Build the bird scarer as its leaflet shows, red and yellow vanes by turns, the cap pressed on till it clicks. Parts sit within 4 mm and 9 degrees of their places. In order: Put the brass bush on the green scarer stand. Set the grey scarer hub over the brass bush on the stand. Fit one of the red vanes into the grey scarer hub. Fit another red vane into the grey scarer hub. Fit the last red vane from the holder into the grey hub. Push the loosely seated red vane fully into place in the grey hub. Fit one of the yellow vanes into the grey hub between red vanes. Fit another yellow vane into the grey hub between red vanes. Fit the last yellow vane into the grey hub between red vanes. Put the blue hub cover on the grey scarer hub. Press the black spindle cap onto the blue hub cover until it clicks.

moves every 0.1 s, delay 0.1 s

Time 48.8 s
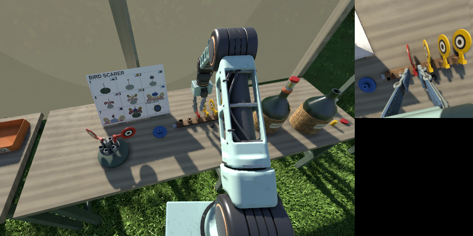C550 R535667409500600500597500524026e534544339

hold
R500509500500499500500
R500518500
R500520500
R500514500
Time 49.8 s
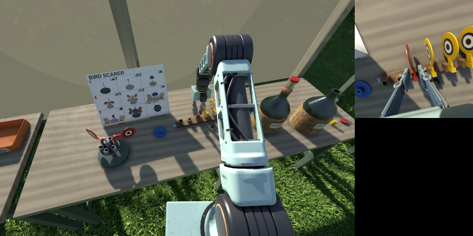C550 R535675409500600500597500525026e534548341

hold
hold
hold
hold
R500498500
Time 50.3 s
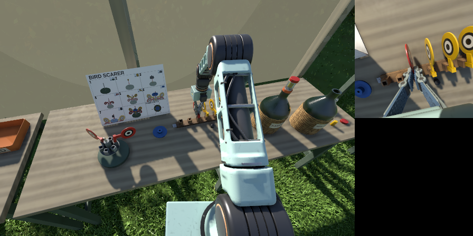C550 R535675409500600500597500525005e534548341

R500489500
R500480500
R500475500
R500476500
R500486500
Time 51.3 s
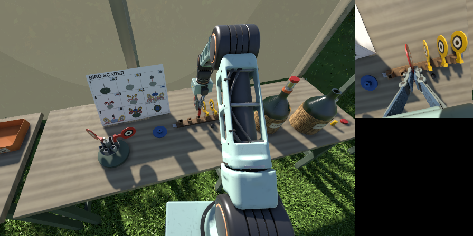C550 R534664409500600500597500525005e534542338

R474492477500479500500
R467491471499474500500
R464490468499471500500
R463489467499470500500
R463489467499470500500
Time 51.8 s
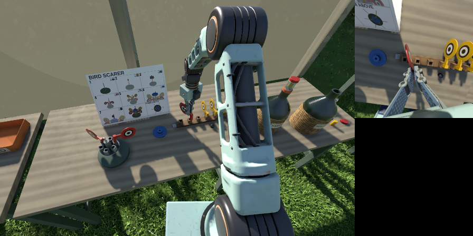C550 R518659394500600499575500566005e530532331

R462489466499469501500
R462489466499469501500
R464489467499470500500
R463489467499470500500
R463489467499470501500
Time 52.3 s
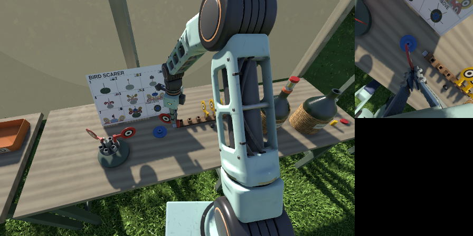C550 R498653376501600499527501596005e525522321

R463490467499470501500
R462490467498470501500
R461491468498470501500
R461491470499469501500
R461492472499470502500
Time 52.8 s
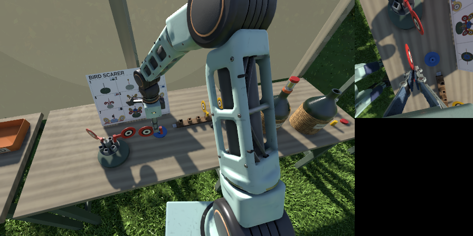C550 R477648358501600497469503595005e521517315

R459493473499470502500
R458494475499470501500
R456495476499470501500e482506500
R454497479499470502500
R453499482499470502500
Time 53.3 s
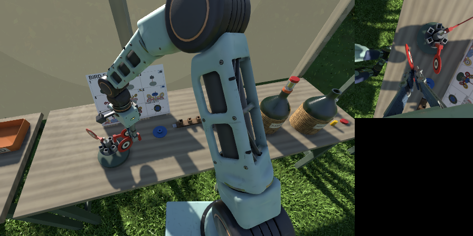C550 R454644344501600495422504563005e513518314

R451500486499470502500
R449502488499470503500
R452506489500472503500
R457509491500475502500
R471512494500483502500
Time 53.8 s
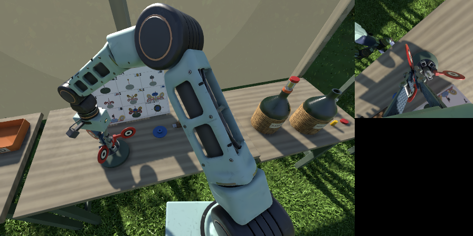C550 R427646337501600494401502512005e500529319

R485513497500491502500
R495508499
R499502500500499501500
hold
hold
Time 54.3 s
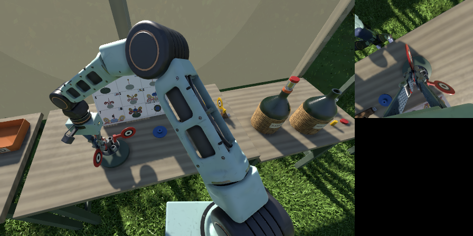C550 R421650336500600494400500499005e494536321

R500501498503500500500
R499503495506500500500
R498505492510501500500
R499506492513501499500
R499505491512500499500
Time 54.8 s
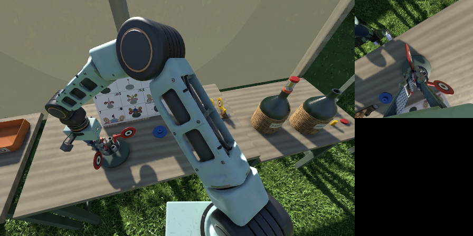C550 R420652334500600505400500499005e492533317

R498504493510500500500
R499503496506500500500
R500502497503500500500
R500502499
R500503500
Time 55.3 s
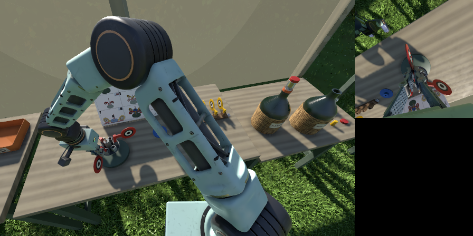C550 R420654331500598518400500499005e487529308

R500505500
R500506500
R500507499
R500509499
hold
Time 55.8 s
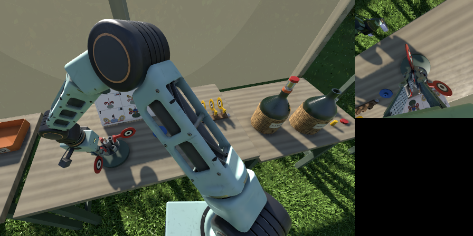C550 R419655331500598520400500499005e486529308

R501509500
hold
hold
R501506499500500500500
R500504498503501500500
R499501498505501499500
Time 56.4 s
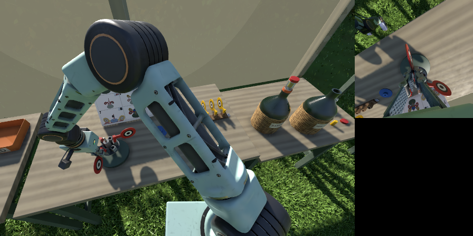C550 R419655331500597522400500499005e485529306

R499498498505501499500
R499497499504501500500
R500498499
R500501499501500500500
R500503500
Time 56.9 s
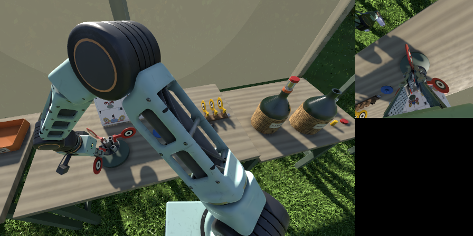C550 R419654330501596529400500501005e483528301

R500505500
R500506500
R500506500
R500508500
hold
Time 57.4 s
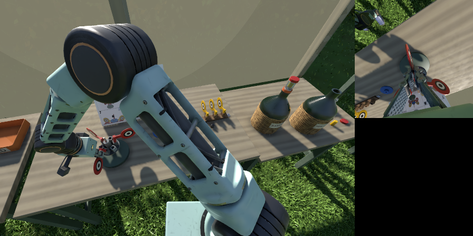C550 R419656330500595531400500501005e481528301

R501508500
hold
hold
R500502502496501499500
R500496503494503499500
R499494504495503500500
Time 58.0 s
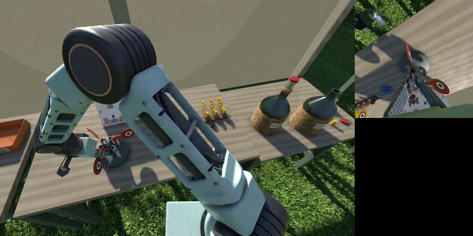C550 R419655330501595530400501501005e482529301

R499494502
R499498500
R500502500500500500500
R500505501
R500505501
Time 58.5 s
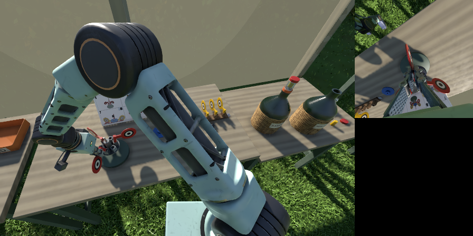C550 R419654331502597525400501504005e483529304

R500505500
R500507499
hold
hold
R501505501495500500500
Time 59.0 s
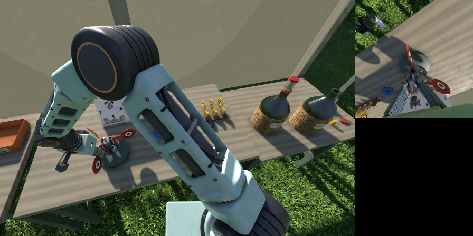C550 R418655331502596527400501504005e482530303

R501503503492500500500
R501500504489501500500
R502497505487501500500
R502494506485501501500
R501492507485501501500
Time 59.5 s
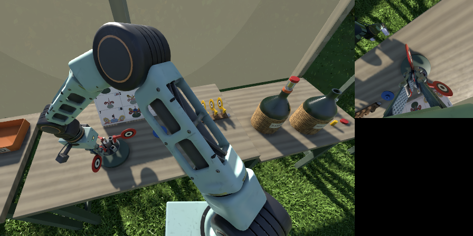C550 R419654333502599512400501505005e487532311

R501492506487501501500
R500494504490500501500
R500496502494500501500
hold
R500501500499500500500
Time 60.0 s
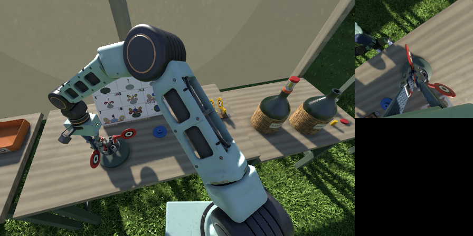C550 R419651335500600491400500506005e493537321

R500503500
R500505501
R500506500
R500506500
R500506500
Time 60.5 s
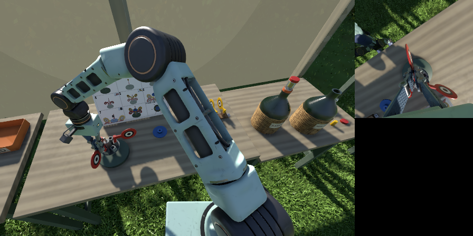C550 R419653335500599490400500506005e493539322

R500504500
hold
hold
R500498500
R500492500
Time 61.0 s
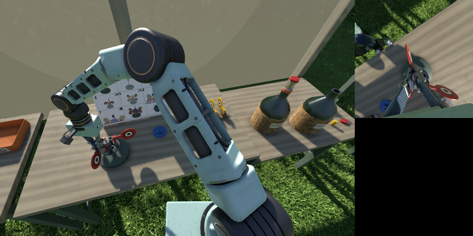C550 R419653335500600491400500506005e492539322

R500489500
R500490500
R500494500
hold
hold
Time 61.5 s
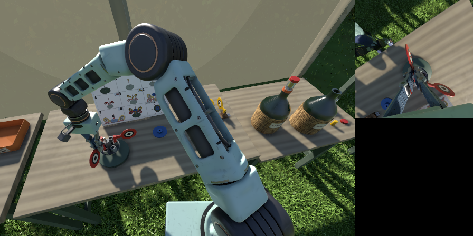C550 R419649335500600490400500506005e494537321

hold
R500507501503501500500
R500512501505502500500
R500511500
R501508500
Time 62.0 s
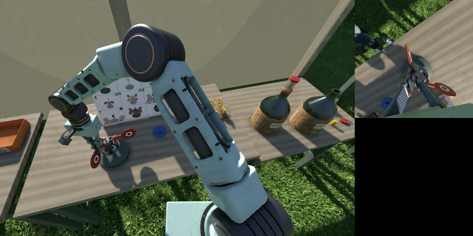C550 R419652335500600494400500507005e493537320

R500507500
R500507500
R500504500
hold
R500500500
